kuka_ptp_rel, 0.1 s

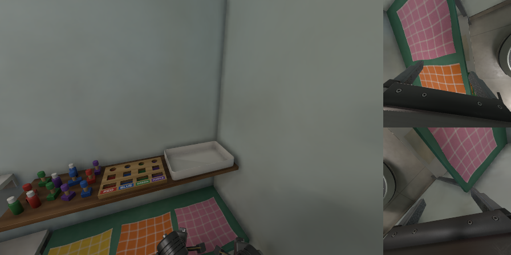R joints 14 12 -39 113 -4 -94 135, 490 -114 840, 47 0 -88, 88 -1 47, 110. L joints 14 10 -37 112 -5 -94 -47, 493 107 841, 47 -1 -88, -88 2 -47, 110. Torso joints 795. Base. Head 8 22. Camera 142 13 1528, 92 14 -38, 15 -99 0

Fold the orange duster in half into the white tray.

R: PTP_REL {A1 -0.02, A2 0.05, A3 -0.04, A4 0.11, A5 0.00, A6 -0.03, A7 0.05}
L: PTP_REL {A1 0.01, A2 0.06, A3 -0.10, A4 0.10, A5 0.00, A6 -0.05, A7 0.10}
SET_base({forward 10.0, left 0.2, turn_left 3.43})
